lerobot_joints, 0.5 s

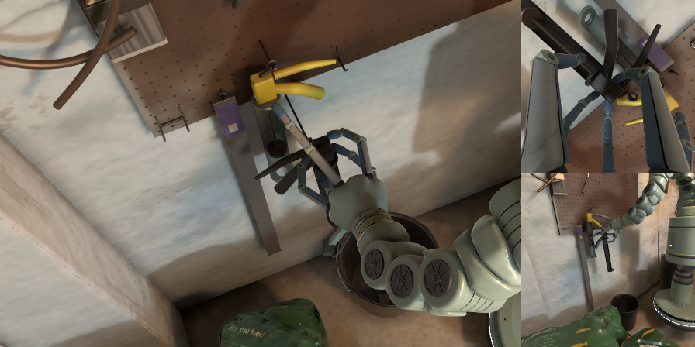R joints -53 22 9 19 91 -25 -28, 638 109 954, 66 -67 -34, 11 -36 92, 146, tips 0 -73 192, 23 -8 190, 84 116 167, -13 18 189, -19 -6 189. Torso joints 133. Camera 414 569 1821, 31 -38 -87, -90 -42 -14
{"j1.pos": -53.3, "j2.pos": 21.9, "j3.pos": 9.4, "j4.pos": 19.4, "j5.pos": 90.8, "j6.pos": -25.0, "j7.pos": -27.7, "grip.pos": 80, "thumb_x.pos": 0.0, "thumb_y.pos": -72.5, "thumb_z.pos": 191.9, "index_x.pos": 23.3, "index_y.pos": -7.6, "index_z.pos": 189.7, "middle_x.pos": 84.0, "middle_y.pos": 115.7, "middle_z.pos": 166.6, "ring_x.pos": -13.4, "ring_y.pos": 18.4, "ring_z.pos": 188.7, "little_x.pos": -19.4, "little_y.pos": -6.3, "little_z.pos": 188.9, "t1.pos": 133.3}

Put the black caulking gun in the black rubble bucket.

{"j1.pos": -59.5, "j2.pos": 21.1, "j3.pos": 9.0, "j4.pos": 20.1, "j5.pos": 95.9, "j6.pos": -26.2, "j7.pos": -26.1, "grip.pos": 72, "thumb_x.pos": 0.0, "thumb_y.pos": -72.8, "thumb_z.pos": 191.9, "index_x.pos": 6.0, "index_y.pos": -2.5, "index_z.pos": 183.4, "middle_x.pos": 84.2, "middle_y.pos": 115.5, "middle_z.pos": 167.0, "ring_x.pos": -7.6, "ring_y.pos": 13.1, "ring_z.pos": 186.1, "little_x.pos": -8.3, "little_y.pos": -4.3, "little_z.pos": 184.9, "t1.pos": 133.4}
